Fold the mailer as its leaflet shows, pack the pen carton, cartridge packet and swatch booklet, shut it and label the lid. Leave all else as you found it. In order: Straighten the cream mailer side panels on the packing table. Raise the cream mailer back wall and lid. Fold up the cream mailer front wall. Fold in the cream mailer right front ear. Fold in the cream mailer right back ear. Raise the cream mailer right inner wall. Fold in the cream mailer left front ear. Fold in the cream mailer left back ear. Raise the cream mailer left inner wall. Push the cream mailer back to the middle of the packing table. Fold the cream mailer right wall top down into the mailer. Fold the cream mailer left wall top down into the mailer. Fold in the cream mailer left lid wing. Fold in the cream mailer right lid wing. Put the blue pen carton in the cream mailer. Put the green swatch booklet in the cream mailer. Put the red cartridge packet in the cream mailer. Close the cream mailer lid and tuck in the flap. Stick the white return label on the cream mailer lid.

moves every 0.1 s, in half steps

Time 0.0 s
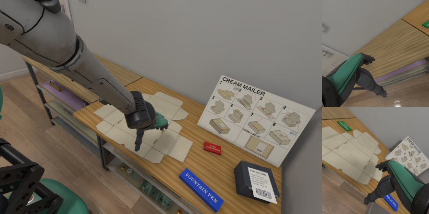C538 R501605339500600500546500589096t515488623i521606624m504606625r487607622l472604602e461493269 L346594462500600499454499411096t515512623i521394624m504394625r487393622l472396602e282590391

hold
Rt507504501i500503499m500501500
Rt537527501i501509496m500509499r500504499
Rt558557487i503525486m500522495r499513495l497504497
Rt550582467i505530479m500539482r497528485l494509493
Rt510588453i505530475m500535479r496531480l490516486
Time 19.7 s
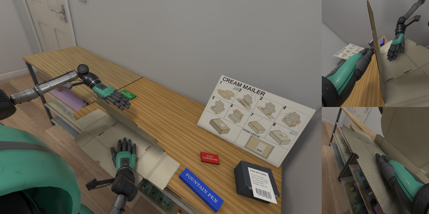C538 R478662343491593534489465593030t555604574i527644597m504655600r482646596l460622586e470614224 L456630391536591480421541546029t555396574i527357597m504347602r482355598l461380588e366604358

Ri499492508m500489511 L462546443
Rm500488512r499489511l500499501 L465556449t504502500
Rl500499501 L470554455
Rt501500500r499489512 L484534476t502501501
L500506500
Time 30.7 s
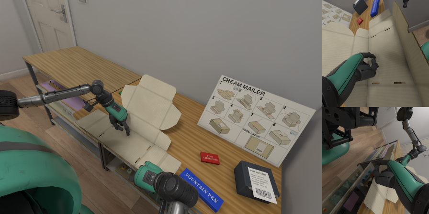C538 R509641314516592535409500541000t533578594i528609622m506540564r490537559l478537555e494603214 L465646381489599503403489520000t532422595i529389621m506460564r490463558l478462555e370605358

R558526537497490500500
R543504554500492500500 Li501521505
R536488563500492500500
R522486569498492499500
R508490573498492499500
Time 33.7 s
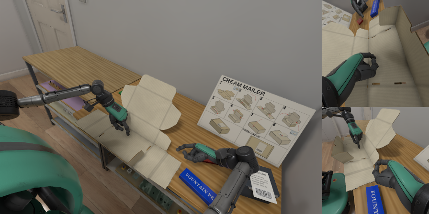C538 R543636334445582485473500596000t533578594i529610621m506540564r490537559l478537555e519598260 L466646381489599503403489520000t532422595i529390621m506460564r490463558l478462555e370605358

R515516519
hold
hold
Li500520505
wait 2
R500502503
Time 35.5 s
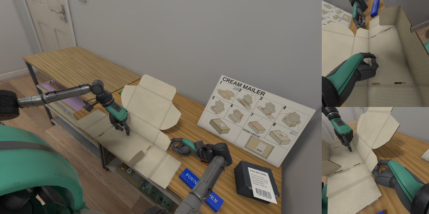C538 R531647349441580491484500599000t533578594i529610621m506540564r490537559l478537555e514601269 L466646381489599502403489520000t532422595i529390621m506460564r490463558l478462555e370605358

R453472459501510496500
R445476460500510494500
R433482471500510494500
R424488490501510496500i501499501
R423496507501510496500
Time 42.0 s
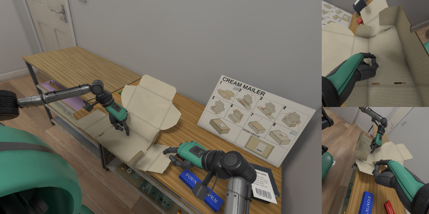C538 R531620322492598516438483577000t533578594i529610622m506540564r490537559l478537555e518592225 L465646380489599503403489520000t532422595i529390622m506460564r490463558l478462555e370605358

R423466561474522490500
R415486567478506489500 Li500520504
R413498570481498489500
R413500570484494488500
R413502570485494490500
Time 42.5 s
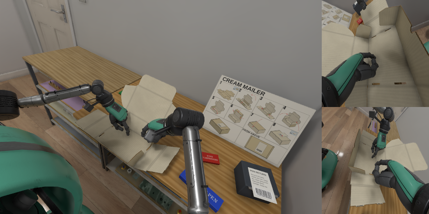C538 R507616340505600493443509582000t533578594i529610622m506540564r490537559l478537555e524592244 L466646380489599503403489521000t532422595i529391621m506460564r490463558l478462555e370605358

R417510565485494490500
R433540553489494491500
R454570537494496495500
R474592520 Li500519505
R486598509
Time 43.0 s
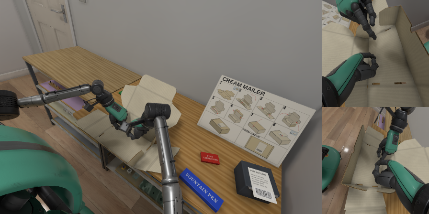C538 R494632350511598485441518579000t533578594i529610622m506540564r490537559l478537555e519598261 L466646381489599502403489520000t532422595i529390621m506460564r490463558l478462555e370605358

R495592503
R499578502 L489520498
R503554500 L494504495
R507532498 L501480493
R509532492 L497446497506510505500i500516503
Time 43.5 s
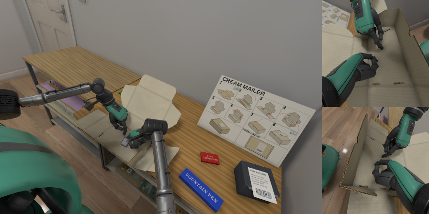C538 R494645351509599489440514579000t533578594i530610621m506540564r490537559l478537555e516602257 L465643379486599504403485522000t532422595i529408626m506460564r490463559l478462555e371605359

R511538491 L490418505510516495500i500498500
R507538492 L465420512511520491500i500487497
Ri497497501 L442434518511520491500i499486497
Ri496496502 L424454529509520489500i499490497
Ri496495502 L415470537508520488500i500492497
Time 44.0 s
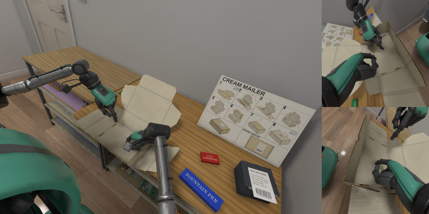C538 R494646350506600492440510579000t533578594i531613620m506540564r490537559l478537555e516602255 L452625384498599516408492538000t532422595i528394623m506460564r490463558l478462555e359599363

L409478538506520490500e411474486
Ri495495502 L407484533508518491500
L408494521509518489500
Ri495495502 L408502505509520489500
L409508495509520489500e408460444
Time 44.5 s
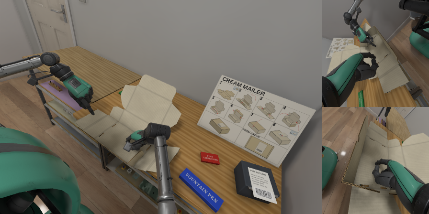C538 R494646350505600492440509579000t533578594i530612620m506540564r490537559l478537555e516602255 L427621389512596524415498553000t532422595i529390621m506460564r490463558l478462555e333589356

Ri495495503 L411516489509518489500e422470432
Ri495494503 L425530477508520491500
L445546466507520492500
Ri495492503 L476562455505518494500
Ri494492503 L501568450503514497500
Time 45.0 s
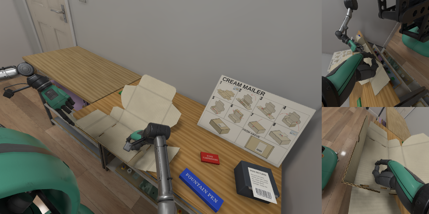C538 R494646350505600492440509579000t533578594i530612620m506540564r490537559l478537555e516602255 L413630380525593528425500566000t532422595i529390621m506460564r490463558l478462555e319587337

Ri494491503 L509544468500508500500
L505516491
L503504503
Ri494491504
R507532495 L505506504500500500500
Ri494490504 L520534501
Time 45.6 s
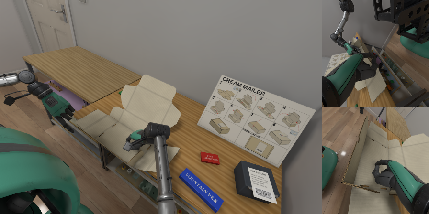C538 R494646350505600492439509579000t533578594i529611621m506540564r490537559l478537555e516602255 L414636375526593527427500569000t532422595i529390621m506460564r490463558l478462555e319588334

L536556505
L539538528500502500500
Ri495490503 L538506551500506500500
L541488557497508500500
L549484553497508500500
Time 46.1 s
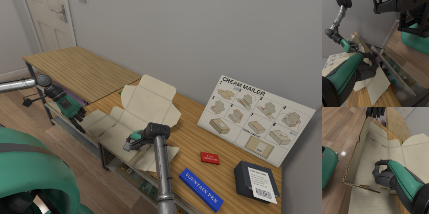C538 R494646350505600492439509579000t533578594i529611621m506540564r490537559l478537555e516602255 L422643382527593527429500571000t532422595i529390621m506460564r490463558l478462555e328594344

L560486541500510500500
Ri495490503 L569490528500510500500
Ri495489503 L573498508500508500500i499500501
L570502489500508500500
L560506470500508500500
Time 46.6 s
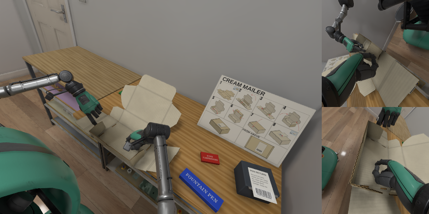C538 R494646351505600492439509579000t533578594i529611621m506540564r490537559l478537555e516602255 L441640387529593524437500578000t532422595i529391622m506460564r490463558l478462555e345600354

L551510457500508500500i499499499
Ri495489504 L535518448498508499500i499500500e516520482
L523520446497506500500i499498499
Ri495488504 L526502461488490505500
L530476484477472512500
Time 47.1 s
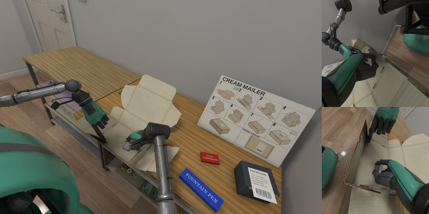C538 R494646350505600492440509579000t533578594i529611621m506540564r490537559l478537555e516602255 L450642374528594520439502579000t532422595i527391622m506460564r490463558l478462555e350604352

L519446493471464515500i501498499
Ri494487504 L500422494473464516500
Ri494487504 L482414503473464516500i501500500
L467424514470462516500
L447456533470462516500
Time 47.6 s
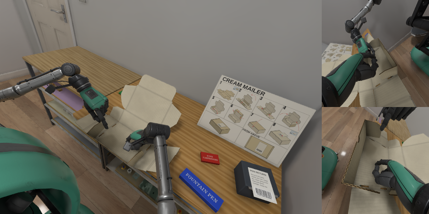C538 R494646351505600492439509579000t533578594i529611621m506540564r490537559l478537555e516602255 L449625372512599503417508556000t532422595i529390621m506460564r490463558l478462555e353602356

Ri494486504 L428486552470464516500e463486497
L421502561471466515500e461486493
L422506562473466516500
L422506562473466516500
L428506562474468515500
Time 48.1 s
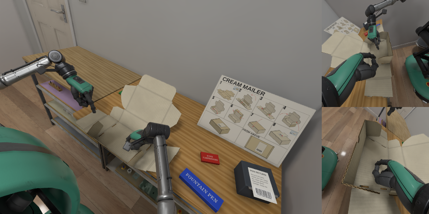C538 R493646351505600492439509579000t533578594i529610621m506540564r490537559l478537555e516602255 L429621384501598479403506523000t532422595i529390621m506460564r490463558l478462555e342598354

L451518569472470510500
Ri495486504 L477536578472472508500
L501548581472476505500
L518554580475480502500
L527556579476480500500
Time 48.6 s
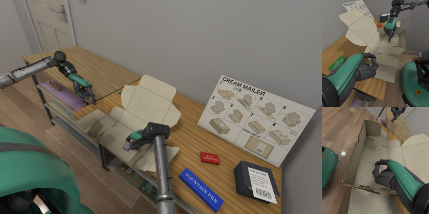C538 R493646351505600492440509579000t533578594i529610621m506540564r490537559l478537555e516602255 L420630404504587452400501494000t532422595i529390621m506460564r490463558l478462555e349597361

L526554573477482499500
Ri495486505 L517536547487488499500
hold
L505504504
Ri494487504
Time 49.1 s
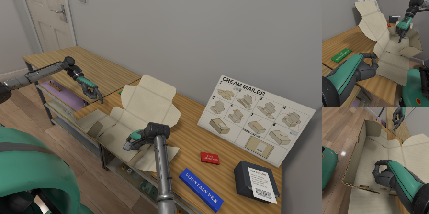C538 R494646351505600492440509579000t533578594i529610622m506540564r490537559l478537555e516602255 L424637413509582443401500485000t532422595i529390621m506460564r490463558l478462555e359596366

Ri495488504
hold
L503504505
L505506507
hold
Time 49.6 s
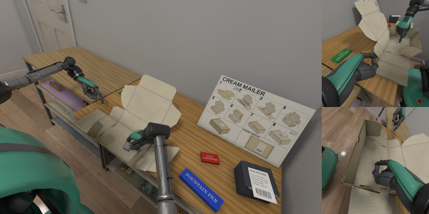C538 R494646351505600492440509579000t533578594i529611622m506540564r490537559l478537555e516602255 L424637414509582444401500485000t532422595i529390621m506460564r490463558l478462555e360596366

Ri494487503
L503502505
Ri494488503
Ri494486503 L509506505
L535530509496494499500
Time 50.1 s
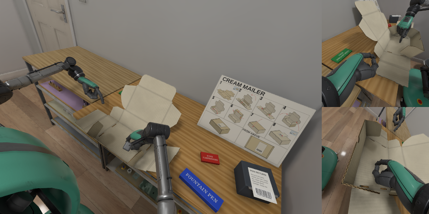C538 R493646351505600492439509579000t533578594i529610621m506540564r490537559l478537555e516602255 L426638415510582443401500484000t532422595i529390621m506460564r490463558l478462555e360596367

Ri495485504 L565552511491490498500
Ri495484504 L575554502490492499500
L572540491494494500500
L549522477502494501500
L524502463504492501500
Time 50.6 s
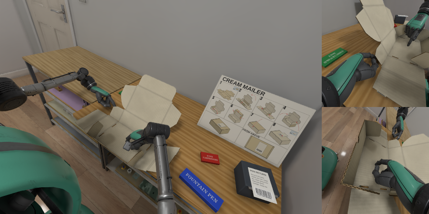C538 R493646351505600492439509579000t533578594i529610621m506540564r490537559l478537555e516602255 L441648412514579440402500478000t532422595i529390621m506460564r490463558l478462555e372598367

L497484452504490501500
Ri495484505 L480474443504490501500
L486476434506490502500
L499484431506490502500
Ri495485505 L521490431504490501500i501501500
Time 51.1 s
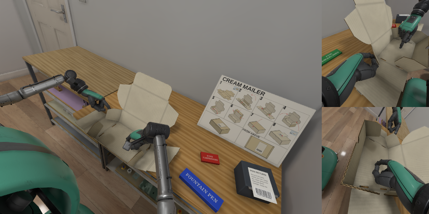C538 R493646351505600492440509579000t533578594i529610621m506540564r490537559l478537555e516602255 L440642394519583448406500467000t532422595i528389621m506460564r490463558l478462555e354605353

L537498436503490503500
L552506450503490503500
L563512464504490501500
Ri495486504 L568520482504490501500i502500500
L563524494506492502500
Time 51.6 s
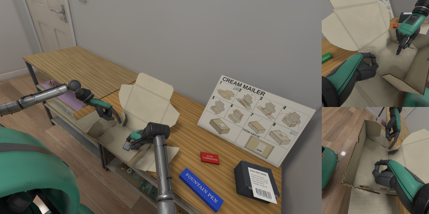C538 R493646351505600492440509579000t533578594i529610622m506540564r490537559l478537555e516602255 L455644383522586453409500458000t532422595i529391622m506460564r490463558l478462555e355609346

L545506481516498503500
L525478466526506501500i500499499
L511444472528510501500i500498499
L505420488528510501500i499498500
Ri494486504 L497406503528510501500i499499500
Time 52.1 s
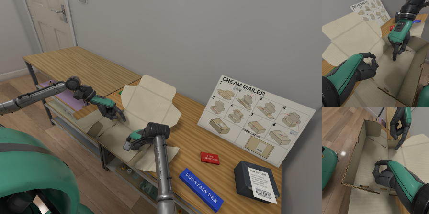C538 R493646351505600492440509579000t533578594i529610622m506540564r490537559l478537555e516602255 L459631378519595474407509465000t532422595i529389621m506460564r490463558l478462555e355609346

L484412510528510501500
Ri494487503 L453444517528510501500e455478506
L421478524528510501500e424472487
Ri494486503 L404498528526510501500e406464474
L403504529526510501500e407458464
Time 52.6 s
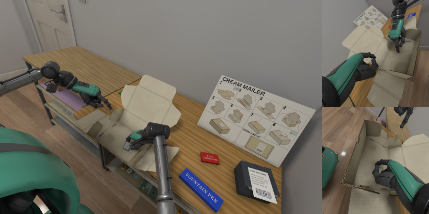C538 R493646351505600492439509579000t533578594i528610621m506540564r490537559l478537555e516602255 L440621384518598499404517476000t532422595i529390621m506460564r490463558l478462555e340602346

Ri495486504 L403506529526510501500e413454454
Ri495485504 L403510529526510501500e422456443
L404514528528512501500e435464428
L407520525533514499500e450474414
Ri495484505 L414538520541518493500e466486399
